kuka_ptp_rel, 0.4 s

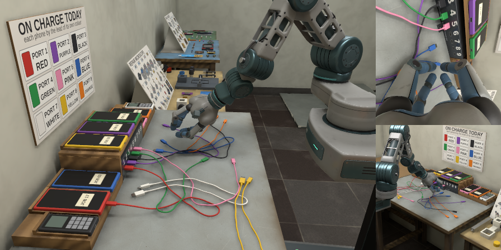R joints 81 -112 40 119 31 -14 95, 571 -67 77, 71 -15 -69, 24 -87 44, 20, tips 0 -20 157, 19 0 158, 0 20 157, -20 0 158. Torso joints 594. Base. Camera 432 862 530, 11 -90 -42, -99 -12 0

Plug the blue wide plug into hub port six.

PTP_REL {A1 -0.98, A2 0.14, A3 7.28, A4 -3.26, A5 2.54, A6 -7.22, A7 2.51}
GRIP(21.5)
